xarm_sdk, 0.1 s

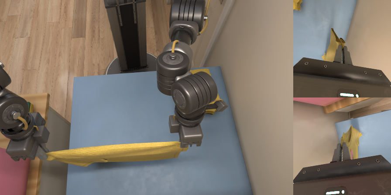R 658 -346 1089, 31 -5 -95, -94 13 -32, 5. L 714 47 1089, 31 -5 -95, 94 -13 31, 4. Camera 808 -74 1687, -39 7 -92, 22 98 -1
right.set_servo_cartesian([658.3, -346.5, 1088.8, -161.5, -0.1, -97.9])
right.set_gripper_position(37)
left.set_servo_cartesian([713.8, 46.8, 1089.0, 161.7, 0.4, 82.0])
left.set_gripper_position(34)

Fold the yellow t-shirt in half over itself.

right.set_servo_cartesian([676.6, -348.2, 1115.1, -156.2, -0.1, -97.9])
right.set_gripper_position(51)
left.set_servo_cartesian([732.7, 44.3, 1114.3, 156.3, 0.3, 82.0])
left.set_gripper_position(49)
